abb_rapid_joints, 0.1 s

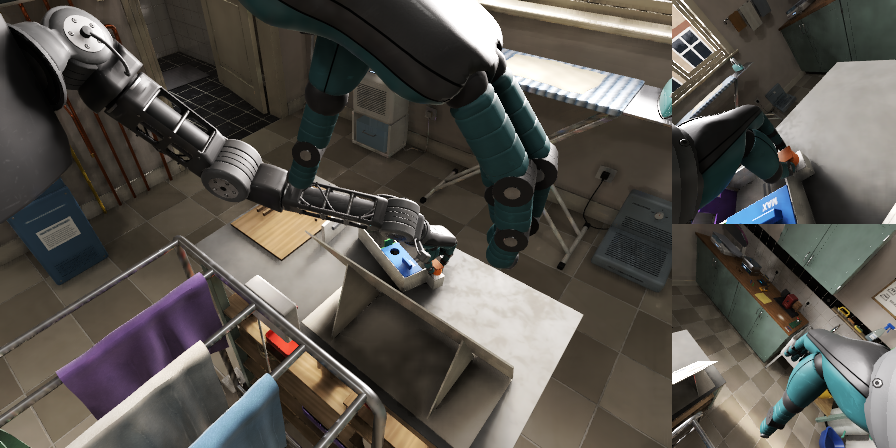R joints 111 13 -76 60 -109 91 -134, 658 -44 663, 0 0 -100, 100 0 0, 96, tips 15 -12 123, 21 106 124, 4 106 125, -13 107 122. L joints 33 14 -1 48 -19 -54 54, 663 461 61, 4 4 -100, -65 -76 -5, 6, tips 15 -31 124, 16 -58 125, 7 -45 63, -10 -43 56. Torso joints 543. Base. Camera 697 -222 806, -29 67 -68, 93 37 -3
T_ROB_R: MoveAbsJ [111.1,12.5,-75.8,60.3,-108.7,91.2,-134.4], vmax, fine, tool0;
T_ROB_R: g_MoveTo 96.0;
T_ROB_R: Set_thumb [14.9,-11.9,123.1];
T_ROB_R: Set_index [21.1,105.6,124.2];
T_ROB_R: Set_middle [3.9,106.2,125.3];
T_ROB_R: Set_ring [-12.5,106.7,121.6];
T_ROB_L: MoveAbsJ [33.0,14.1,-1.5,48.2,-18.7,-54.0,53.9], vmax, fine, tool0;
T_ROB_L: g_MoveTo 6.0;
T_ROB_L: Set_thumb [15.2,-30.8,124.0];
T_ROB_L: Set_index [15.7,-58.3,125.4];
T_ROB_L: Set_middle [6.9,-45.2,62.8];
T_ROB_L: Set_ring [-10.3,-42.9,56.2];
Set_torso [542.7];
Set_base [0.0,0.0,0.0];

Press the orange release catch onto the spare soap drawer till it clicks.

T_ROB_L: MoveAbsJ [33.4,14.0,-1.6,46.6,-19.2,-52.8,54.5], vmax, fine, tool0;
T_ROB_L: g_MoveTo 0.0;
T_ROB_L: Set_thumb [17.2,-49.8,117.9];
T_ROB_L: Set_index [18.9,-39.5,118.0];
T_ROB_L: Set_middle [6.8,-45.1,62.7];
